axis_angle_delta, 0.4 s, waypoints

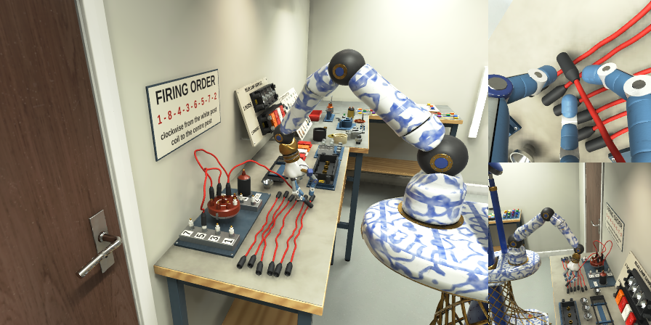R 434 -189 59, -31 -9 -95, 91 26 -33, 30, tips 0 -23 147, 20 11 146, -20 11 147. Base. Camera 271 894 623, 32 -87 -37, -94 -34 -3

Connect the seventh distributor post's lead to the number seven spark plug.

position: -0.8 -0.2 -2.4; rotation: -0.87 -0.25 -0.43 0.5; gripper: 3.0; thumb: 0.0 0.0 0.0; index: 0.0 0.0 0.0; middle: 0.0 0.0 0.0
base: 0.0 0.0 0.0
